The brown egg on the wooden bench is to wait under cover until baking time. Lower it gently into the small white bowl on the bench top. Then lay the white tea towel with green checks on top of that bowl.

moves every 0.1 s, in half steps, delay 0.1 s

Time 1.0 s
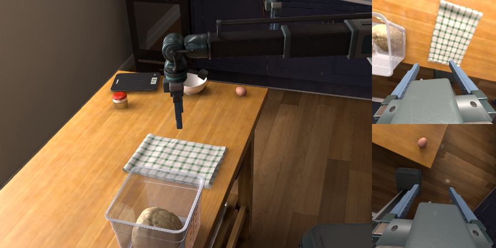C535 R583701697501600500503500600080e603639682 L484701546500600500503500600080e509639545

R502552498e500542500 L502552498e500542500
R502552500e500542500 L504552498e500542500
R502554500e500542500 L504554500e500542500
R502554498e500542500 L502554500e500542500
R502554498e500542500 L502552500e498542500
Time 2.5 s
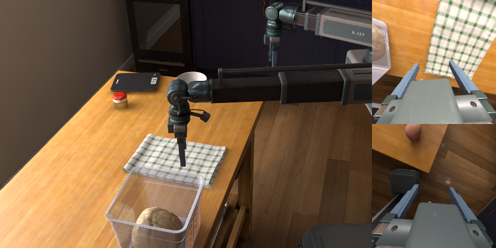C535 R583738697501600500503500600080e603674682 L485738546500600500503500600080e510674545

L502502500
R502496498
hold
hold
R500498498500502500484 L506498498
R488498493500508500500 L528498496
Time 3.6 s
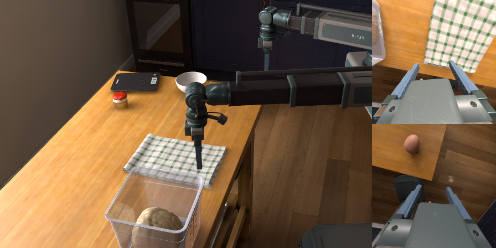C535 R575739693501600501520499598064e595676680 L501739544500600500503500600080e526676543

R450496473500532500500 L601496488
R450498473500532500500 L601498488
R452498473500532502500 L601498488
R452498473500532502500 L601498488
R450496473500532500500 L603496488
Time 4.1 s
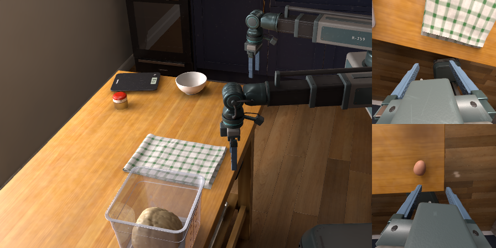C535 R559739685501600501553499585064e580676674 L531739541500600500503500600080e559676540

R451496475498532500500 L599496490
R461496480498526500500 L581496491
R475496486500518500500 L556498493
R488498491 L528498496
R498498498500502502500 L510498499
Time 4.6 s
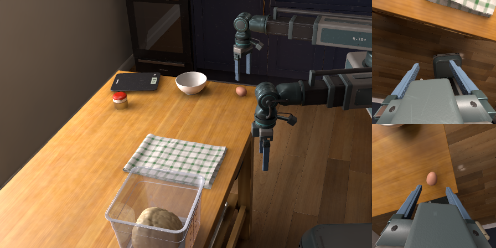C535 R549739680501600500571499571064e571676671 L551739538500600501503499600080e577676538

hold
hold
hold
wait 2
R504498498 L504498498
hold
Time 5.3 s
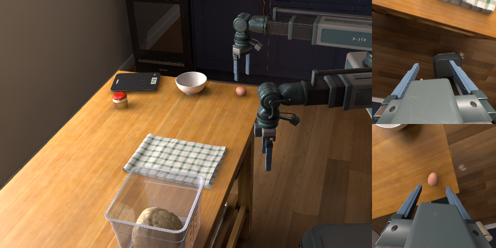C535 R548739680501600500571499570064e571676671 L553739538500600500503500600080e578676538

hold
hold
R502502500 L502502500
R502514500e500516500 L502514500e500516500
R502530500e500532500 L502530500e500532500
R502544500e500540500 L500544500e500540500
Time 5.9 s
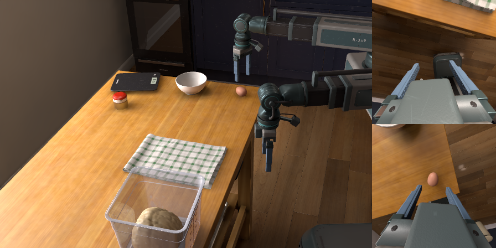C535 R548741680501600500571499570064e571678671 L553740538500600500503500600080e578678538

R502552500e500544500 L500554500e500544500
R502552498e500544500 L502554498e500544500
R502554498e500542500 L502554498e502542500
R502552500e498542500 L502552500e500542500
R502544500e498542500 L502544500e500542500
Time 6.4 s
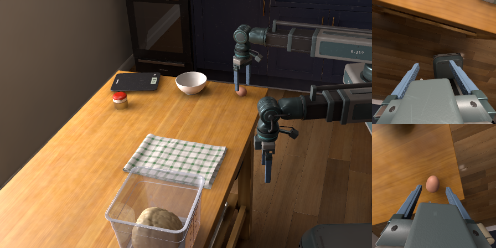C535 R548753680501600500571499570064e571690671 L553753538500600500503500600080e578690538

R502528500e498532500 L502528500e500532500
hold
hold
hold
hold
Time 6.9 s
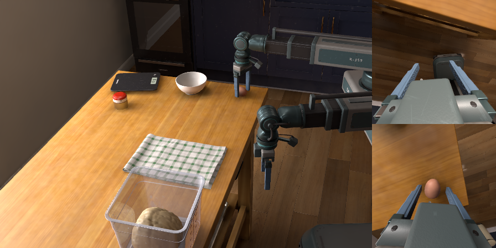C535 R548759680501600500571499570064e571696671 L553759538500600500503500600080e577696538

R500498498500500500497 L502498498
R502498498500500500496
R502498500
R502498500500500500497 L502498500
hold
R502498500500500500497
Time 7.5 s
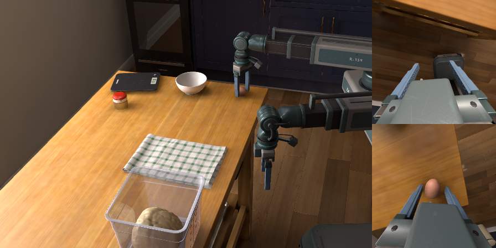C535 R548759680501600500571499570058e571696671 L553759538500600500503500600080e578696538

hold
R502498500500500500497
hold
R502498498500500500497
hold
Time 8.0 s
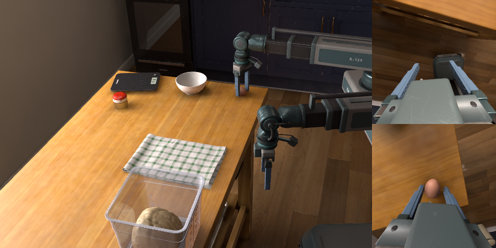C535 R548759680501600500571499570052e571696671 L553759538500600500503500600080e578696538

R502498500500500502497
hold
R502498500500500500497
hold
R502498498500500500497
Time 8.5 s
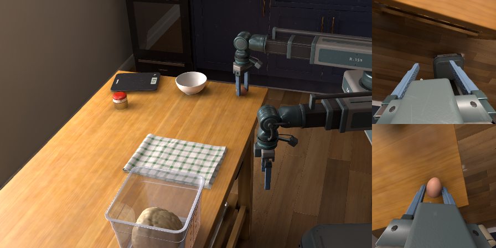C535 R548759680501600500571499570043e571696671 L553759538500600500503500600080e578696538

hold
R500498500500500500497
R500498500
hold
hold
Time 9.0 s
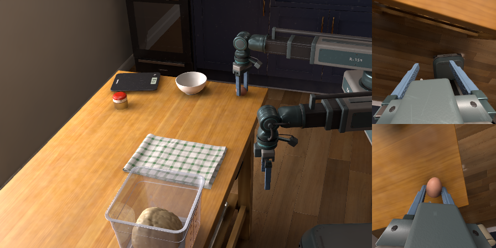C535 R548759680501600500571499570039e571696671 L553759538500600500503500600080e578696538

hold
R502494500 L502494500
R502482500e500484498 L502482500e500484500
R502466498e500468498 L502466498e500468500
R502450498e500460498 L502450498e500460500
R502440500e500456500 L502442500e500456500
R502440500e500456500 L502440500e500456500
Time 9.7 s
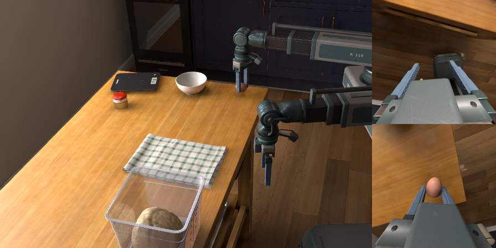C535 R548753680501600500571499570039e571690671 L553753538500600500503500600080e578690538

R502440500e502458500 L502440500e500458500
R502440498e502458498 L502442498e500458500
R502442500e500458498 L502444498e500458500
R502452500e500458500 L502454500e500458500
R502470500e502474500 L502470500e500474500
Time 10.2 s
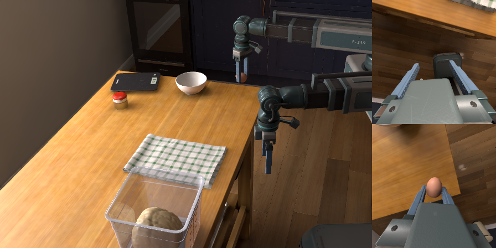C535 R548739680501600500571499570039e571675671 L553739538500600500503500600080e578675538

hold
hold
hold
hold
R478498505
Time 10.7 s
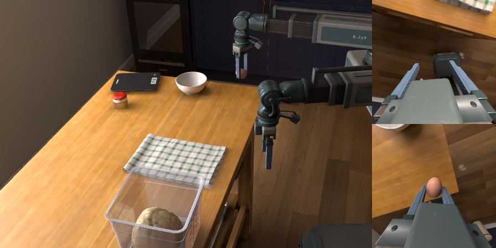C535 R548737680501600500571499570039e571674671 L553737538500600500503500600080e578674538

R449498513
R425498520
R410498523
R404498524
R404498524
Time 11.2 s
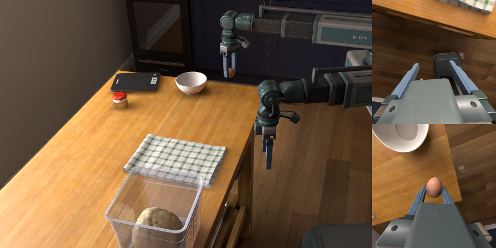C535 R533737684501600500571499570039e555674675 L553737538500600500503500600080e578674538

R405498522
R406496522
R406496524
R408496525
R427496518
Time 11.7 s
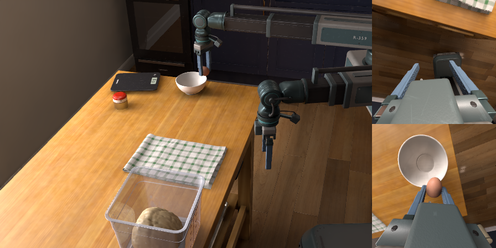C535 R505737691501600500571499570039e528674683 L553737538500600500503500600080e578674538

R449496511
R476496507
R494496502
hold
hold
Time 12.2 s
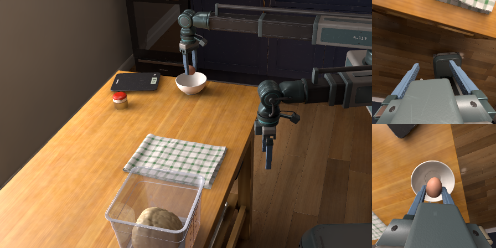C535 R493737694501600500571499570039e516674686 L553737538500600500503500600080e578674538

hold
L502500498
R502506500e500510500 L502508498e500510500
R502522500e500526500 L502524498e500526500
R502538500e500538500 L502540500e500538500
R502548498e500544498 L502548500e500544500
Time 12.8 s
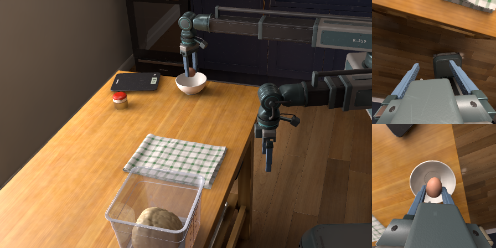C535 R493741694501600500571499570039e516677686 L553741538500600500503500600080e578677538

R502552498e500544498 L502554500e500544500
R502552498e500544500 L502554498e498544500
R502548500e500542500 L502550498e498542500
R502538500e498542500 L502540500e498542500
R502522500e498526500 L502522500e498526500
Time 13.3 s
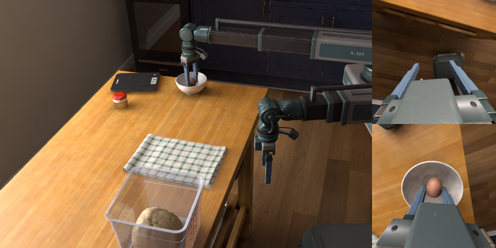C535 R493754694501600500571499570039e516690686 L553754538500600500503500600080e578690538

hold
hold
R502494498
hold
hold
R502500500 L500502500
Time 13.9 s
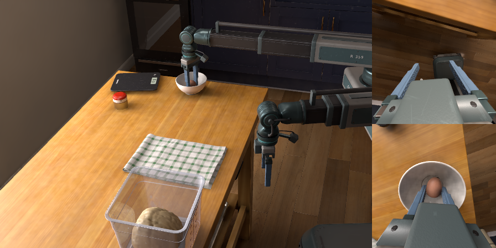C535 R493756694501600500571499570039e516693686 L553756538500600500503500600080e578693538

R502506500 L500508500
R502508500 L502508498
hold
R502496498
hold
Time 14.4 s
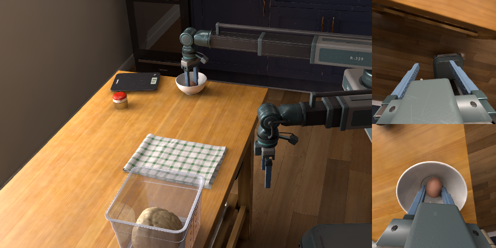C535 R493757694501600500571499570039e516694686 L553757538500600500503500600080e578694538

hold
R500496500500500500512
hold
hold
R502496498
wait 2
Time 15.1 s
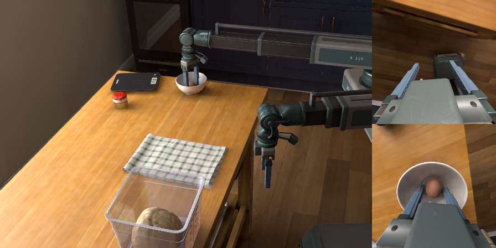C535 R493757694501600500571499570051e516694686 L553757538500600500503500600080e578694538

R502496500
hold
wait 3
R502494500 L502496500
R502484500e500488500 L502486500e500488500
R502468498e500472498 L502468500e500472500
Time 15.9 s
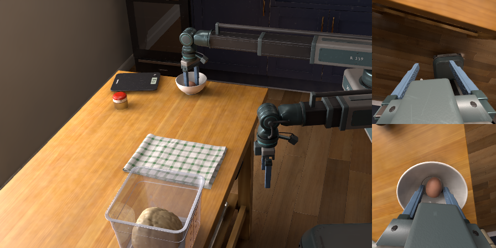C535 R493757694501600500571499570051e516693686 L553757538500600500503500600080e578693538

R502452498e500460498 L502454500e500460500
R502442498e500456500 L502444498e500456500
R502438500e500456500 L502440498e498456500
R502440500e500458500 L502440500e500458500
R502444500e500458500 L502444500e498458500
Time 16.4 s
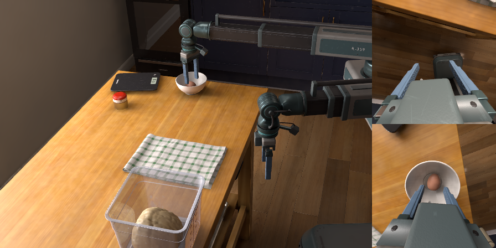C535 R493747694501600500571499570051e516684686 L553747538500600500503500600080e578684538

R502454498e500458498 L502454498e498458500
R502472498
hold
L500500500
hold
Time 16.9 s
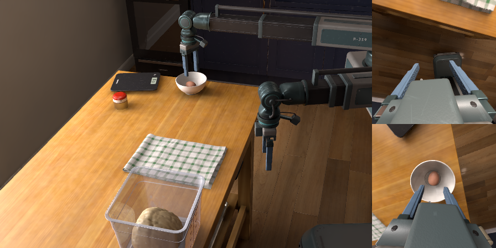C535 R493739694501600500571499570051e516676686 L553739538500600500503500600080e578676538

R502496500
R500496498500500500513
R491496479502490504500
R481496455506476506500
R472494432508464508500
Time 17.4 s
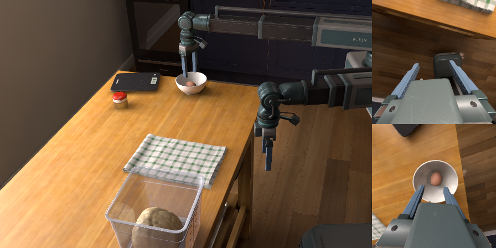C535 R490739689498600502565499576063e516676681 L553739538500600500503500600080e578676538

R465494418507458510500
R463494412507454512500
R461492410507452514500
R459492409505454516500
R459490409503454516500
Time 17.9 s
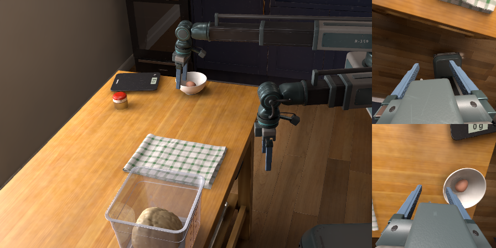C535 R481738668486599505531499595064e514676663 L553739538500600500503500600080e578676538

R461490410501454516500
R461488410501454516500
R461488412499454516500
R461488410497452514500
R461486412497452514500
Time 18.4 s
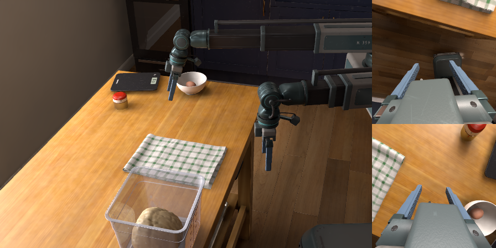C535 R468736640471596495481500598064e511676642 L553739538500600500503500600080e578676538

R461484412495454516500
R461484410493454516500
R461484410493454514500
R461482410491452513500
R461482410489452511500
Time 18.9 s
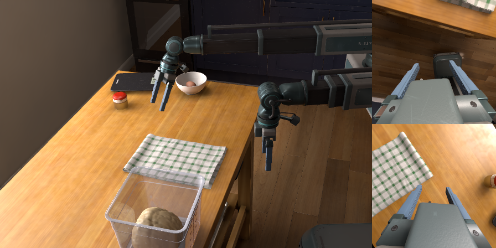C535 R458733617465591477444500583064e506676633 L553739538500600500503500600080e578676538

R463480410489454511500
R463480408489454511500
R463478410487454509500
R463478414488454507500
R472480428490462507500
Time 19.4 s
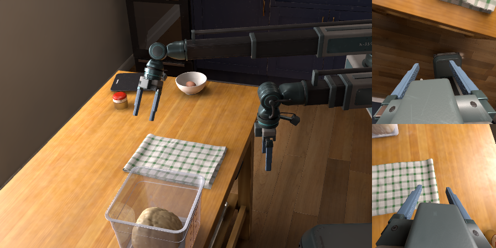C535 R446729589475583451411500546064e487676622 L553739538500600500503500600080e578676538

R481484449492472506500
R492488471494484502500
hold
hold
hold
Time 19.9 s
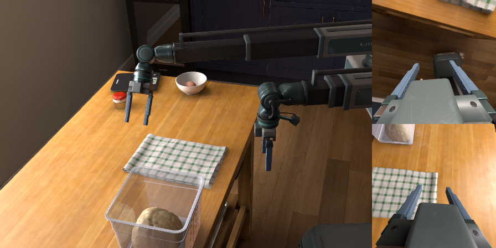C535 R443727582480581445406500534064e480676620 L553739538500600500503500600080e578676538

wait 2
R502498500 L502500500
R502508500e498512500 L502510500e500512500
R502522500e498526500 L502524500e500526500
R502536500e498538498 L502536500e500538500
R502548500e496542496 L502548500e500542500
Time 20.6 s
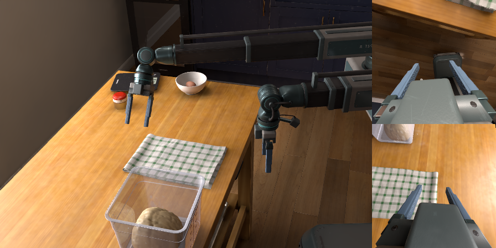C535 R443730582480581444406500534064e480679620 L553742538500600500503500600080e578679538

R502554500e496544492 L502554500e500544500
R502550500e496542494 L502554500e500542500
R502548500e498542498 L502554500e500542500
R502546502e498542498 L502554500e500542500
R502546500e498542500 L502552500e498542500
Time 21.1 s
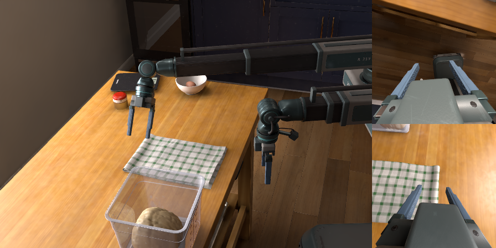C535 R443744582481582446406500534064e480694619 L553755538500600500503500600080e578694538

R502546500e498542500 L502552500e498542500
R502546500e498542498 L502552500e498542500
R502542500e500542502 L502548500e498542500
R502530500e502540506 L502536500e498540500
R502514502e500522504 L502518500e498522500
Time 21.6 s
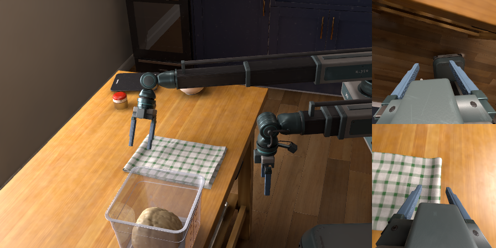C535 R443756582481581445406500534064e480706620 L553768538500600501503499600080e578706538

hold
R502494500
hold
hold
R502498500 L500498500
R502504500e500508500 L502506500e498508500
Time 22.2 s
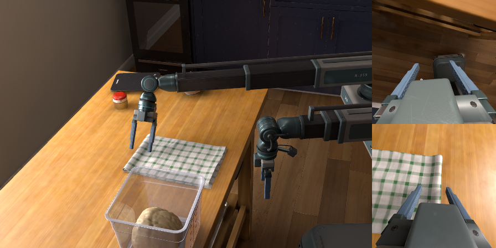C535 R443758582480581445406500534064e480707620 L553769538500600500503499600080e578707538

R502512500e498516500 L502512500e500516500
R500510500e498514500 L502510500e500514500
hold
hold
L500498500
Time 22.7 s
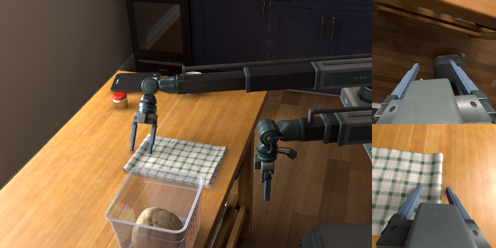C535 R443760582480581444406501534064e480709620 L553772538500600500503500600080e578709538

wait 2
R502498500502500502460
R502498500502500502460
R500498500500500500460
hold
R500498502502500502460
